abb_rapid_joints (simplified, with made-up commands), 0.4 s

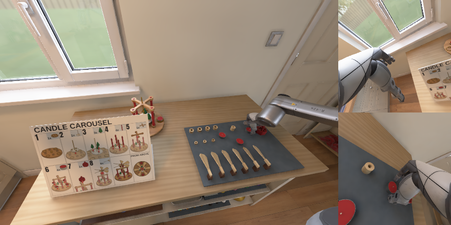R joints 32 86 -49 95 -133 51 -128, 565 -567 811, -5 -21 -98, 94 -33 2, 29, tips 13 19 134, 16 83 136, 7 47 80, -10 43 71. L joints 61 123 -37 130 99 -70 51, 455 480 1227, 0 -1 -100, -97 -26 0, 104, tips 9 10 133, 25 -112 135, 6 -113 135, -11 -113 131. Torso joints 682. Base. Camera 136 -14 1389, 74 -12 -66, -16 -99 0
T_ROB_R: MoveAbsJ [31.9,86.1,-48.9,95.2,-132.6,51.2,-128.1], v10, fine, tool0;
T_ROB_R: g_MoveTo 29.5;
T_ROB_R: Set_thumb [13.4,19.0,134.1];
T_ROB_R: Set_index [16.4,82.6,135.5];
T_ROB_R: Set_middle [6.9,46.6,79.9];
T_ROB_R: Set_ring [-10.5,43.3,71.4];
T_ROB_L: MoveAbsJ [61.4,123.2,-36.9,129.5,99.5,-70.2,51.4], v10, fine, tool0;
T_ROB_L: g_MoveTo 103.7;
T_ROB_L: Set_thumb [8.8,10.0,133.1];
T_ROB_L: Set_index [24.9,-112.4,134.9];
T_ROB_L: Set_middle [6.5,-112.6,135.3];
T_ROB_L: Set_ring [-11.3,-113.2,131.3];
Set_torso [682.4];
Set_base [0.0,0.0,0.0];

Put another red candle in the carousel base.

T_ROB_R: g_MoveTo 18.2;
T_ROB_R: Set_thumb [15.0,26.5,134.1];
T_ROB_R: Set_index [16.5,73.9,135.6];
T_ROB_R: Set_middle [6.9,46.6,79.7];
T_ROB_R: Set_ring [-10.4,43.3,71.1];
Set_base [-0.2,-0.1,0.0];
